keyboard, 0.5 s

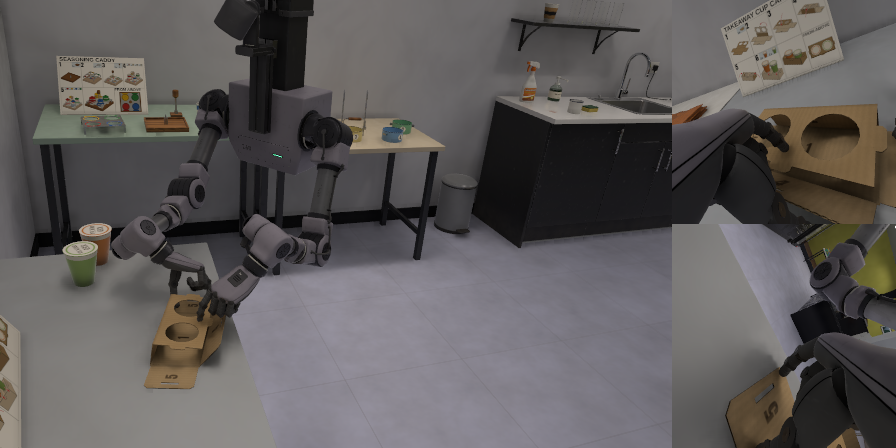R -308 837 1276, 24 90 -36, 88 -4 48, 51, tips 15 2 124, 25 91 125, 5 44 74, -11 40 66, -27 37 60. L -219 795 1156, -22 97 6, 66 11 74, 53, tips 15 0 124, 25 -93 126, 5 -43 74, -11 -40 66, -27 -38 59. Base. Camera 855, 4 42 91, 100 -9 0

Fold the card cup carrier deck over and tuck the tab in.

R> f1 x1 thumb -1 1 -1 index 0 0 1 L> a14 r2 w10 i2 q17 l2
